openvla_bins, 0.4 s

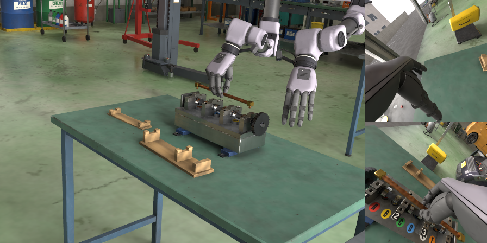R 138 -100 1618, 6 90 43, -75 33 -58, 7, tips 15 35 124, 21 56 125, 5 56 125, -12 43 56, -28 40 51. L 307 -18 1319, -6 94 33, 32 -29 90, 96, tips 15 12 123, 26 -105 124, 5 -106 125, -16 -106 122, -40 -102 103. Base. Camera 609, 6 -94 -33

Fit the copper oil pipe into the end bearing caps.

129 129 128 128 128 128 0 128 128 128 128 128 128 128 128 128 128 128 128 128 128 128 128 128 128 128 128 128 255 128 128 128 128 128 128 128 128 128 128 128 128 128 128 128 128 128 128
